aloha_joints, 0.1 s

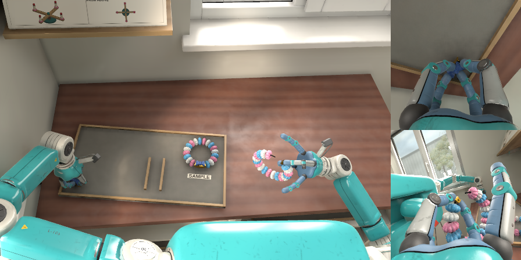R joints 18 33 -17 116 144 -58 78, 343 -104 224, -16 89 42, 38 45 -81, 6, tips 0 -9 123, 76 0 122, 0 10 123, -76 0 122. L joints 62 98 -77 103 -82 68 -103, 392 527 35, 1 1 -100, -51 -86 -1, 26, tips 0 19 123, 10 0 122, 0 -21 122, -11 0 123. Torso joints 367. Base. Camera -138 196 1080, 57 -5 -82, -3 -100 4
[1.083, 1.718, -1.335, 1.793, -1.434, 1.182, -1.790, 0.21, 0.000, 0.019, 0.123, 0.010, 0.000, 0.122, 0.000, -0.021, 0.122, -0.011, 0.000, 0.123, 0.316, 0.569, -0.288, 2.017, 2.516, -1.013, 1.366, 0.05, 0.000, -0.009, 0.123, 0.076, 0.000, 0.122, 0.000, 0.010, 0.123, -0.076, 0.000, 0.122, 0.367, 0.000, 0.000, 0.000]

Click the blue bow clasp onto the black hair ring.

[1.091, 1.724, -1.329, 1.797, -1.428, 1.196, -1.790, 0.09, 0.000, 0.013, 0.121, 0.004, 0.000, 0.119, 0.000, -0.012, 0.119, -0.003, 0.000, 0.118, 0.338, 0.575, -0.297, 2.008, 2.503, -1.017, 1.366, 0.00, 0.000, -0.003, 0.119, 0.075, 0.000, 0.122, 0.000, -0.001, 0.117, -0.075, 0.000, 0.122, 0.367, 0.000, 0.000, 0.000]
